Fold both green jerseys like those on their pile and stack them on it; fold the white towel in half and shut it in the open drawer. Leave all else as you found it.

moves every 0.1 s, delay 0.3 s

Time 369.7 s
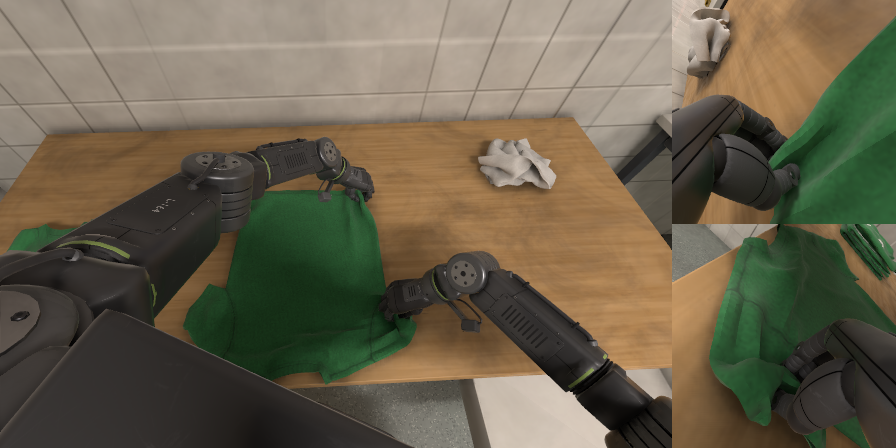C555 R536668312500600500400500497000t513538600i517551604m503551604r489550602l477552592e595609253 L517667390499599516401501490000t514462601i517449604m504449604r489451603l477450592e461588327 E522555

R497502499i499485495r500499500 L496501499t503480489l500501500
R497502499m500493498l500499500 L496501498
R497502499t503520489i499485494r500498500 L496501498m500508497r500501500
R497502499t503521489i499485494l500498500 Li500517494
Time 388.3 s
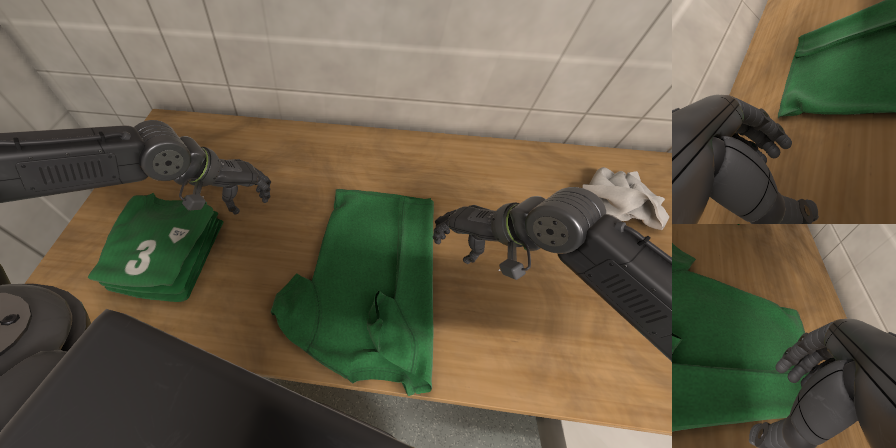C555 R557630330500600500431500572047t513510605i518569605m503569605r490570602l476571592e615590252 L460628354499600500417500444047t512491604i518431605m503430605r489430602l477429592e390556296 E522555

R499520499e499520501 L499520499e501521501
R500527499e499526500 L500527499e501526502
R501531499e499529499 L501530499e501528502
R501530498e499528500 L501529499e501528502
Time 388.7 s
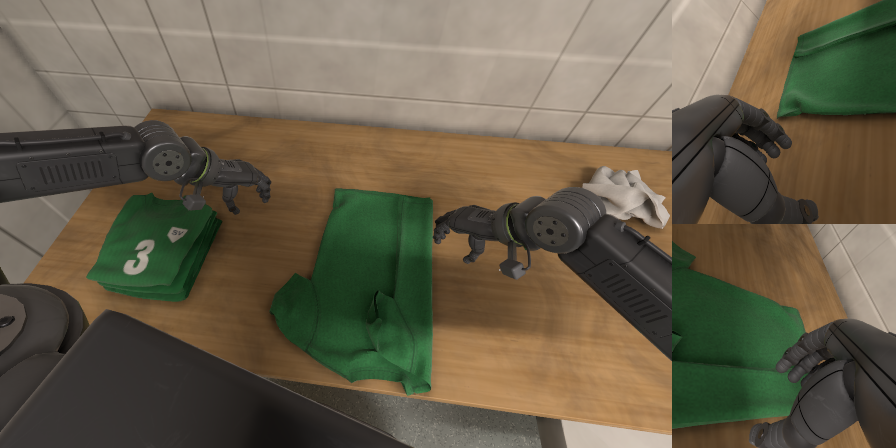C555 R557630331500600500431499572047t513510605i518569605m503569605r490570602l476571592e614590252 L460628354499600500417499444047t512491604i518431605m503430605r489430602l477429592e389556296 E522555

R500525498e500526500 L501525498e500527501
R500517498e501522501 L500517498e499523499
hold
L500502499
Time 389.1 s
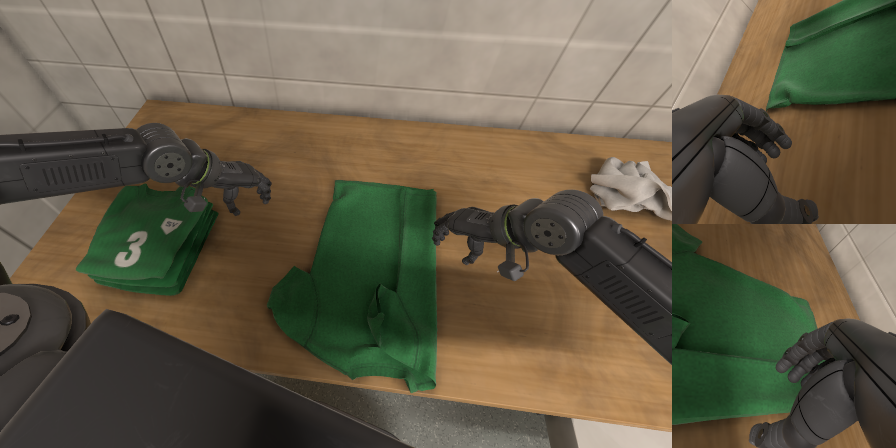C555 R557632330500600500431500572047t513510605i518569605m503569605r490570602l476571592e614592252 L460629354499600500417499444047t512491604i518431605m503430605r489430602l477429592e389558296 E522555

hold
hold
E496500
E483500
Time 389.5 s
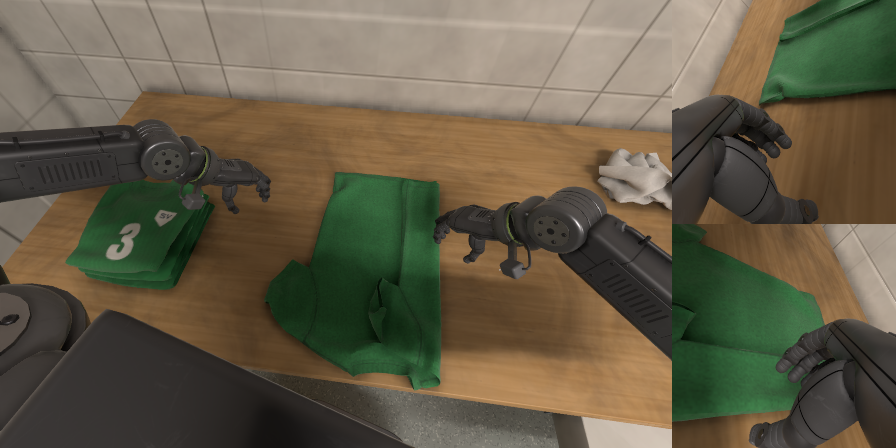C555 R557630330500600500431500572047t513510605i518569605m503569605r490570602l476571592e614590252 L460628354499600500417499444047t512491604i518431605m503430605r489430602l477429592e389556296 E522555

E469500
E467500
hold
hold
hold
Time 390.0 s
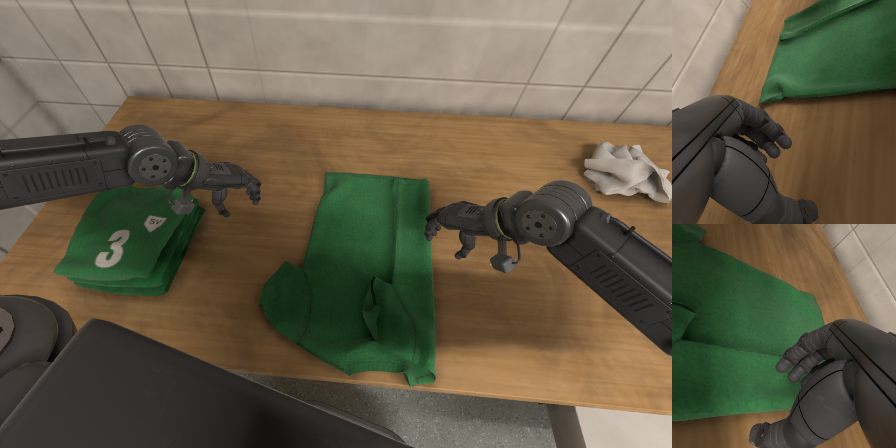C555 R549630334500600500425500566047t513510605i518569605m503569605r490570602l476571592e612590261 L451628350499600500422499438047t512491604i518431605m503430605r489430602l477429592e385556287 E517555

hold
hold
hold
R501500499
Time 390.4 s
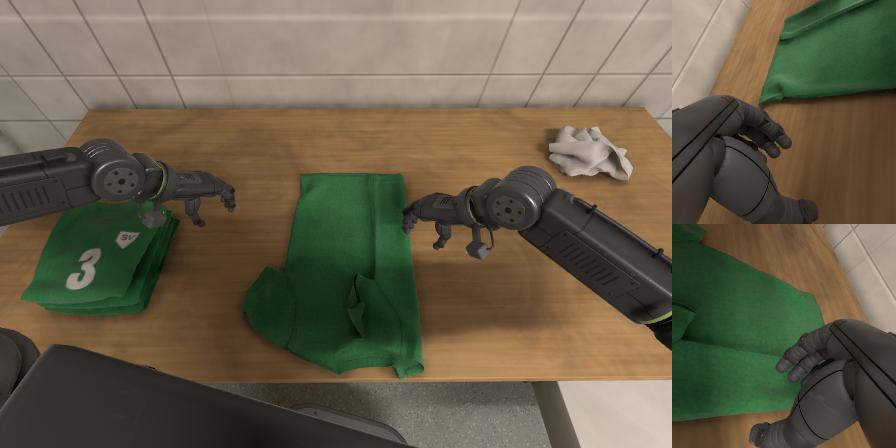C555 R544630337500600500421500562047t513510605i518569605m503569605r490570602l476571592e611590267 L445628347499600500425499433047t512491604i518431605m503430605r489430602l477429592e382556280 E514555

R501500497500499500500 L501499500
R500500493500497500500 L503499502501502500500
R500500488500494500500 L505499505501503500500
R499501482500490500500 L507500508501505500500
R498502477500487500500m500499500r500499500 L508500511501506500500
R497503474500485500500 L510500513502508500500
R496504472500483500500t500501500i500499500l501499500 L511500515502508500500
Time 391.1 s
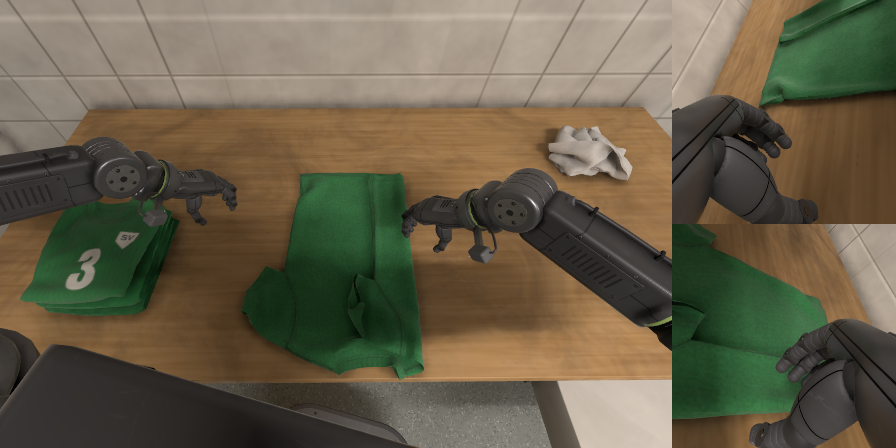C555 R544630334500600500419500558047t513510605i518569605m503569605r490570602l476571592e611590266 L445628349499600500424500435047t512491604i518431605m503430605r489430602l477429592e383557281 E514555

R495505472500483500500 L512500516502509500500
R494506473500483500500r500499500 L513501516502509500500
R493507475499483500500 L514501516502509500500
R493508477499483500500t500501500m500499500 L514501515502508500500
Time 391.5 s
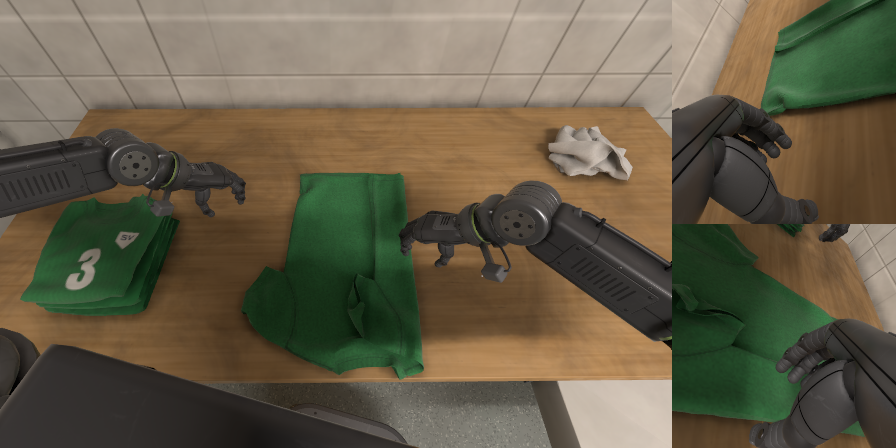C555 R542632324500600501408500540046t513510605i518568605m503569605r490569602l477571592e614590262 L449628354500600502417501444047t512491604i518431605m503430605r489430602l477429592e386559287 E514555

R492509478500483500500 L514500515502508500500
R491511479500482500500t500502500i500499500l500499500 L514500516502509500500m500501500
R490514479500480500500t500501500 L515500516502509501500
R489518481500479500500r500499500 L516501516503509501500
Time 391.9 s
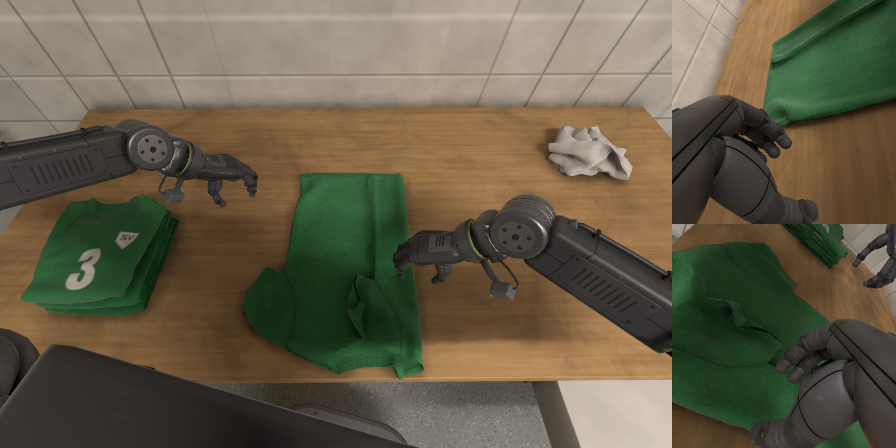C555 R540635316500600500402500520045t513511605i518568605m503568605r490568602l477570592e614591261 L454629360500600504412502453047t512491604i518431605m503430605r489430602l477429592e389562293 E514555

R488521482499479500500 L517501516503509501500
R486522484500481500500m500499500l500499500 L517502516502510501500t500499500r500501500
R484520485500484500500 L518502516502510501500
R481515487500489500500 L519502516502510501500
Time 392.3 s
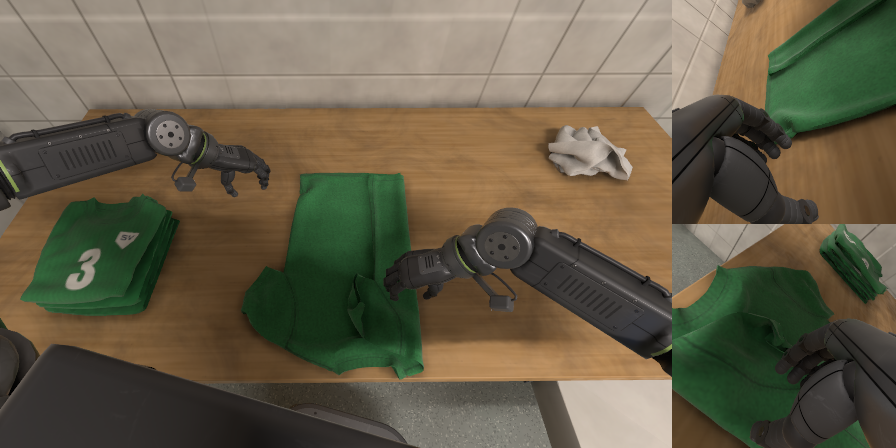C555 R536641310500600500400500496043t513511605i518567605m503568605r490568602l477569592e612593262 L459629367500600507407502463047t512491604i518431605m503431605r489430602l477429592e394565300 E514555

R478509489500494500500 L521502516503510501500
R475505491 L522503517503510501500
R471503493 L524504516503510501500e527505522
R469502493 L523505516503510501500e527507519
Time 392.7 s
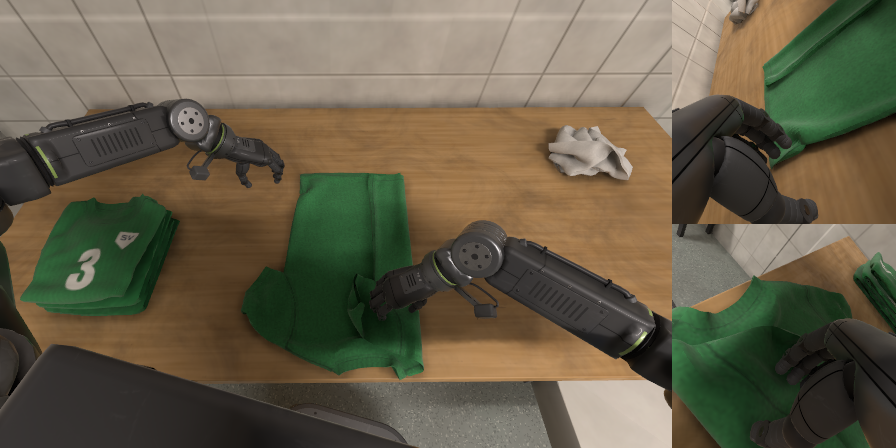C555 R529646305500600500402500481043t513512605i518567605m503567605r490568602l477568592e607597264 L465630373500600509403502475046t513490604i518431605m503431605r489431602l477429592e401568306 E514555

R468501494 L521505514503509501500e526505518
R468500493 L517505512502508501500e524507514
R468500493 L515504510502507501500
R468500493 L512505509502506501500
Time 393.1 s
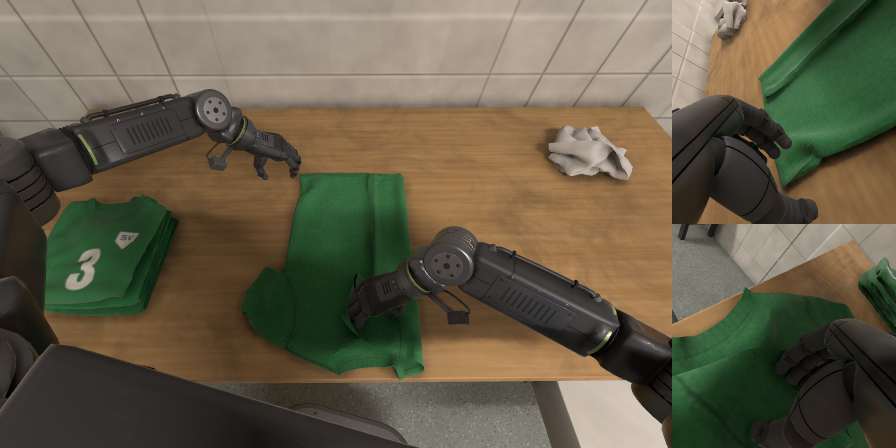C555 R520648303500600500402500480043t513512605i518567605m503567605r490568602l477568592e603599267 L472632378500599511401501485046t513490604i518431605m503431605r489431602l477429592e408570312 E514555

R469500493 L511505507502506501500
R469501493 L510505506501505501500
R469500494 L510504506501504501500
R470499495l500501500 L508504505
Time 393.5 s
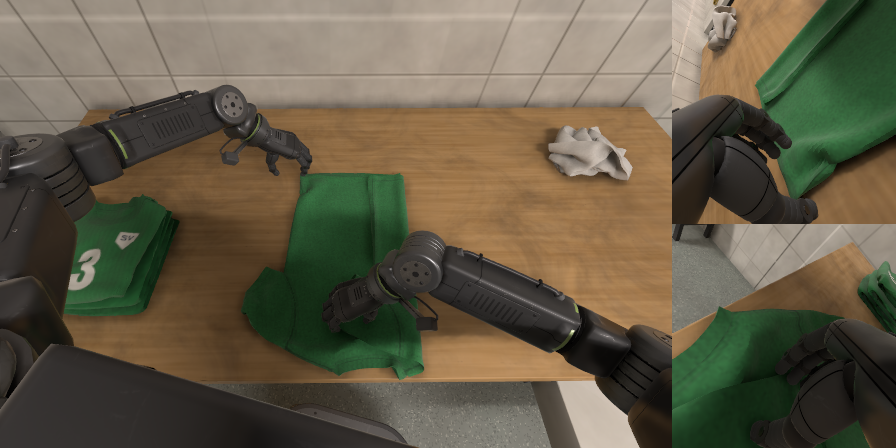C555 R508648301500600500402500480043t513512605i518567605m503567605r490567602l477568592e594603271 L478635383500599513400500495046t513490604i518431605m503431605r489431602l477429592e417573317 E514555

R471498498 L508504505
R471496500500501500500t500499500i500501500m500501500r500501500l500502500 L507504504
R471493504500503500500 L507504504
R472489506500505501500t500498500i500502500m500502500r500502500 L506504503
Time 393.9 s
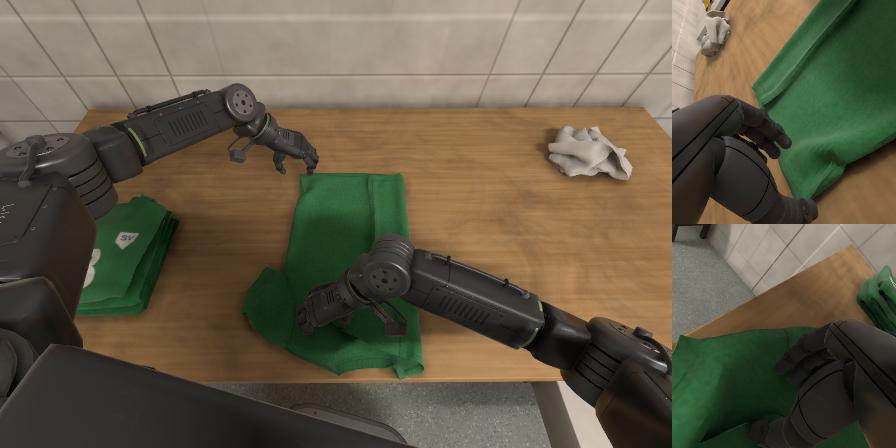C555 R498648299500600500402500480043t513512605i518567605m503567605r490567602l477569592e588605274 L480636385500599514400500498046t513490604i518431605m503431605r489431602l477429592e421574318 E514555

R473487509501506501500l500501500 L506504503
R473487510501506501500t500498500m500502500r500502500l500501500 L505504502
R473487511501506500500 L505504502
R473489511500505500500t500498500i500502500m500502500r500502500l500502500 L505504501
